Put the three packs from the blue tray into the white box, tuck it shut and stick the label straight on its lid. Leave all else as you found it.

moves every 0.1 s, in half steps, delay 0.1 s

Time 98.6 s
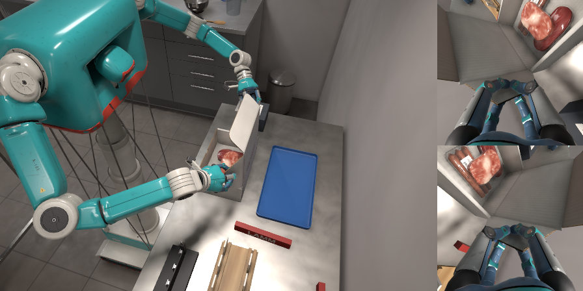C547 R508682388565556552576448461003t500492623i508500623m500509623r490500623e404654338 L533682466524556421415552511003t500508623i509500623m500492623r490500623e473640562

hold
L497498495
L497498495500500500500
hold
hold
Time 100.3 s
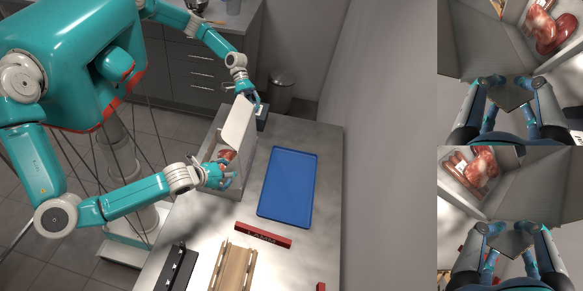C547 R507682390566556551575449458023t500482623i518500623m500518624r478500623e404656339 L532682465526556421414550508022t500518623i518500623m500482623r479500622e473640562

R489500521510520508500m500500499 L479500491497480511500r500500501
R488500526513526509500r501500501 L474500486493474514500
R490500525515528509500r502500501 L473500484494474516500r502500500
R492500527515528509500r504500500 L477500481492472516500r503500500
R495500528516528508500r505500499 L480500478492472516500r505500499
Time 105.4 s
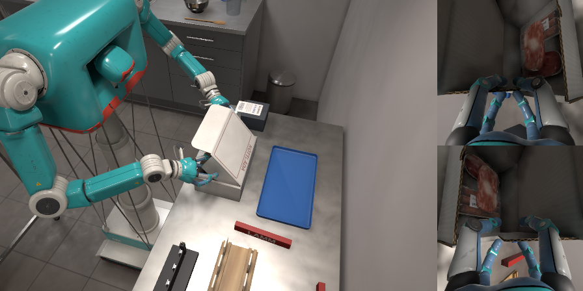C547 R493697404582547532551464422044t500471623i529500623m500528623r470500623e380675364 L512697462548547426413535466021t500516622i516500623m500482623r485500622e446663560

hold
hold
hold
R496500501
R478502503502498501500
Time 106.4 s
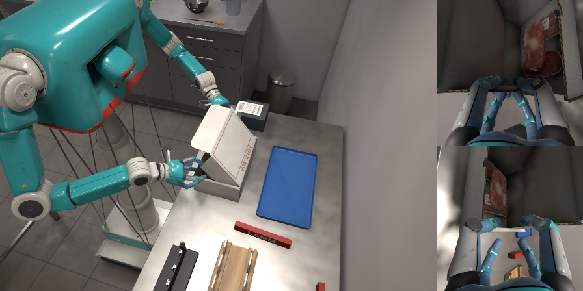C547 R481697401581547534553465423044t500471623i532500624m500529623r471500623e369673360 L512697462548547426413536466018t500515622i517500623m500484623r485500622e446663560

R539436424503494514500i488500497
R566430436504494517500i478500495 Lm500501499
R586440474507490521500i492500498 L500502508500502500500
R598458502506488523500i499500500 L501500504
R600480529505488521500i502500501 L500500502
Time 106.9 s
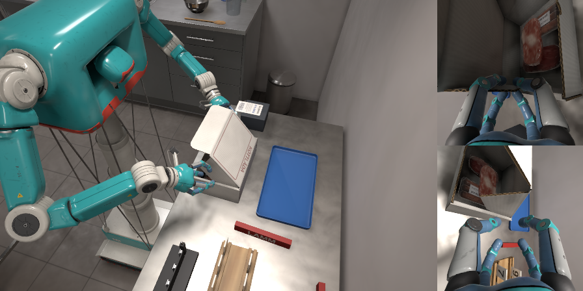C547 R492684387571557541563476426044t500471623i527500622m500529623r471500623e387661340 L512698461548547426413536466016t500515622i517500623m500486622r486500621e446663560

R597496550505490519500
R592506562505490519500
R588508564503490520500
R576510574503490520500
R558514582505490519500
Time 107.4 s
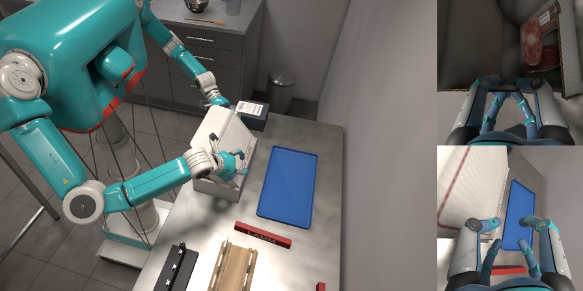C547 R518683400554568550573492432044t500471623i528500623m500529623r471500623e420654349 L513698462548548426413536467016t500515622i517500623m500486621r486500621e446663560

R536516586504492517500
R520514580502494516500
R511510567501494512500
R506510556502496510500 Lr501500500
R501510543501498506500
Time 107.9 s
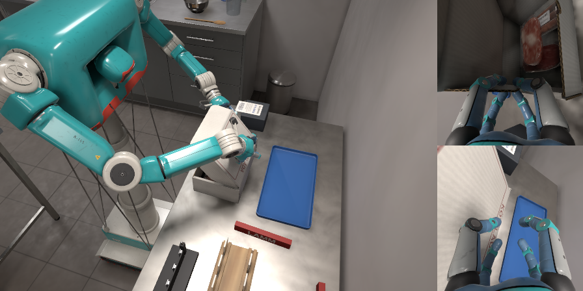C547 R527687421539573556578506438044t500471623i528500623m500529623r471500623e438647367 L513698462548548426413536467016t500515622i517500623m500486621r486500621e446663560

R499506527501498504500
hold
R500498500500500500500
R500496498
hold
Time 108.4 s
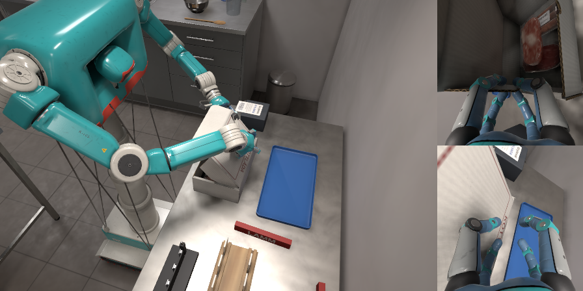C547 R527689428535574557579509439044t500471623i528500623m500529623r471500623e440647372 L513698462548548426413536467016t500515622i517500623m500486621r486500621e446663560

hold
R494504510 L498498500500500500500
R492508516
R493506514
hold
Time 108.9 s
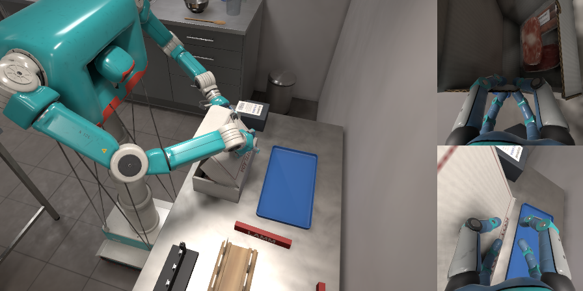C547 R526690429535574557579509439044t500471623i528500623m500529623r471500623e440647373 L512698462548548427413537467016t500515622i516500623m500486621r485500622e446663560

L500498500
Rr499500501
Rr498500501
R498498500500500500500 L498498500500500500500
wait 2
Rr498500501
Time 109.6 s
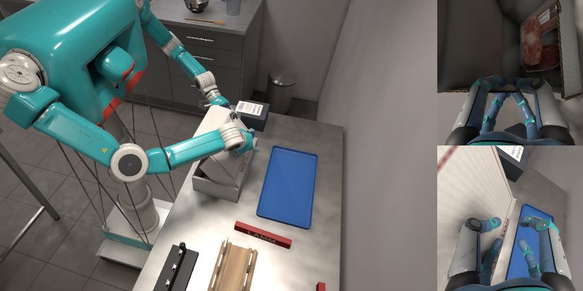C547 R526691429535574557579509440044t500471623i528500623m500529623r472500623e440647373 L512698462548548427413537467016t500515622i515500623m500486621r485500622e445663560

hold
Rr497500500
hold
Rr497500500
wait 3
Rr496500501
hold
Lt500501500i499500499m500499500r499500500
Lt500506501i504500500m500494501r494500501
Lt500512501i511500501m500488502r488500502
Lt500512501i513500501m500487502r487500502
L500496500r490500501
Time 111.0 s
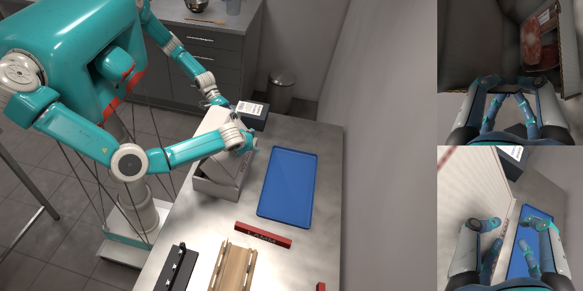C547 R526691430535574557579509439044t500471623i528500623m500529623r472500623e440647373 L512698462548548427413537467026t500521623i519500623m500481622r480500622e445663560

Rr496500500 Lm500495500r495500500
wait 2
Rr495500501
hold
R498498500
hold
L489498505
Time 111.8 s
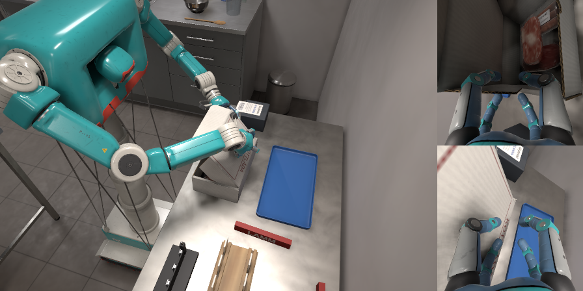C547 R526691430535574557579509439044t500471623i528500623m500529623r471500623e440647373 L513698462548548427413536467043t500529623i529500623m500472623r471500623e446663560

L472498513
L459498527
L453498545
L461494557
L477488564
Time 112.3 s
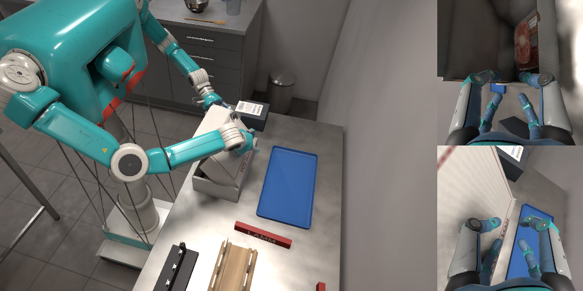C547 R526691429535574557579509439044t500471623i528500623m500529623r471500623e440647373 L504698469548548427413536467043t500529623i529500623m500472623r471500623e439662566

L483476554501506504500
L478464534507514513500
L469454518511522518500
L463448507511524520500
L464450503511522518500
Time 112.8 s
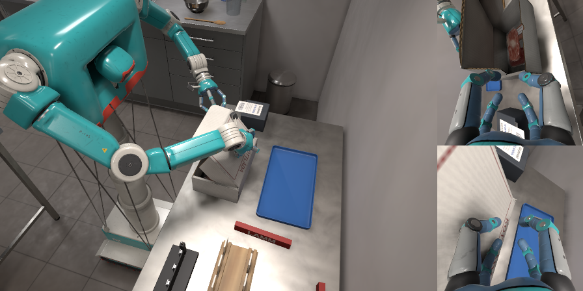C547 R526691430535574557579509440044t500471623i528500623m500529623r471500623e440647373 L497690479535556425407529479043t500529623i529500623m500472623r471500623e443647580

L468456502510520516500
Rr497500501 L478468501507514511500
L488484501
hold
hold
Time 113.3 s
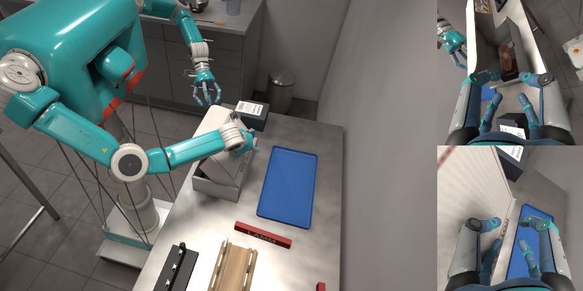C547 R526691429535574557579509439044t500471623i528500623m500529623r471500624e440647373 L491682479520563425402521492043t500529623i529500623m500472623r471500623e453633585

hold
hold
L500498498
hold
Rr498500500 L500496498
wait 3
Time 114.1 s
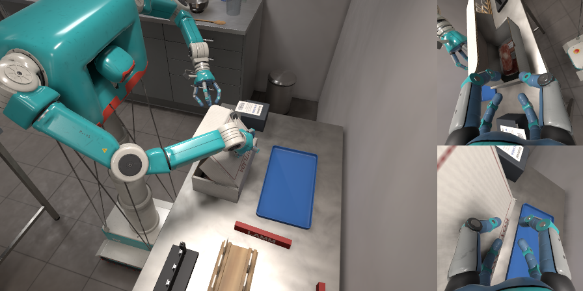C547 R526691429535574557579509440044t500471623i528500623m500529623r471500623e440647373 L491682479520563425403521492043t500529623i529500623m500472623r471500623e453633584

L488490476501504504500t500495500i495500500m500505500r505500500
L476482452504510507500e532518469
L469476436506512509500t500495500i495500500m500505500r505500500e543524456
L466472430506514509500t500495500i494500500m500505500r505500500
Rr498500500 L463470427506514509500t500495500i494500500m500505500r505500500
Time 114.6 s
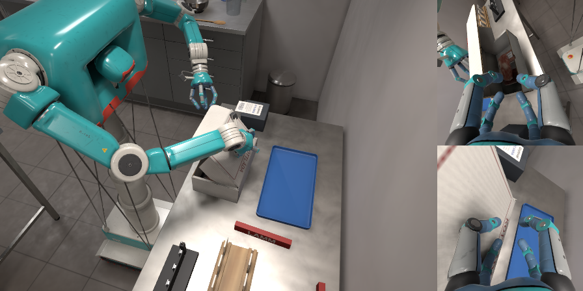C547 R526691429535574557579509440044t500471623i528500623m500529623r471500623e440647373 L486678468511566426401516499033t500523623i524500623m500476623r476500623e459637579

L463472427507514511500t500495500i494500500m500505500r505500500
L466474424507514511500t500495500i494500500m500505500r506500500
L470480423507514511500t500495500i494500500m500505500r506500500
L475490424504514509500t500495500i494500500m500505500r506500500
L482500430504512507500t500495500i494500500m500505500r506500500
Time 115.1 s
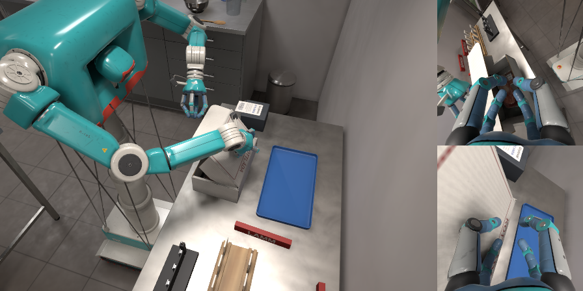C547 R526691429535574557579509439044t500471623i528500623m500529623r471500623e440647373 L478673447495571429401506513019t500515623i516500624m500483623r484500624e472644559

L487506441504510507500t500495500i494500500m500506500r506500500
L493510454503508505500t500495500m500506500r506500500
L499522473t500498499i496500498m500503498r503500498
L504534491t500494497i490500495m500509495r510500495
L504538499500500500500t500499500i499500500m500501501r501500500
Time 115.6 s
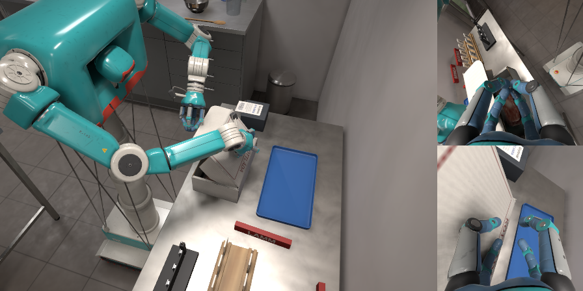C547 R526691429535574557579509439044t500471623i528500623m500529623r472500623e440647373 L476677435487572432402501520003t500509623i509500623m500492622r491500623e478647543

L504536501
L506534499m500499502
L508534498500498500500
Rr497500501 L511534495500492500500
L515534492500486500500
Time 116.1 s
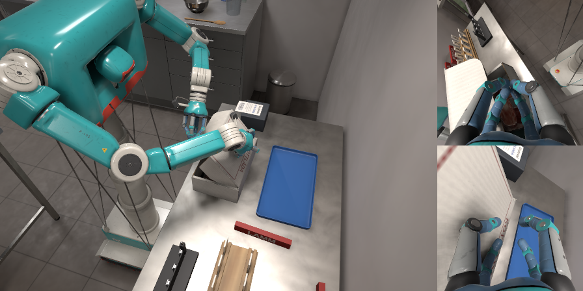C547 R526691429535574557579509440044t500471623i528500623m500529623r472500623e440647373 L478687435488572432402501519003t500509624i509500624m500493623r491500624e475651543

R496498501500500498500 L518532491500482500500m500499500
R496498501499500496500 L524526490500480500500
R494498501499500494500 L536516497496478501500m500498500
R494500501499500494500 L544504501492474500500
R493500504497500495500 L543498499489470499500m500497501
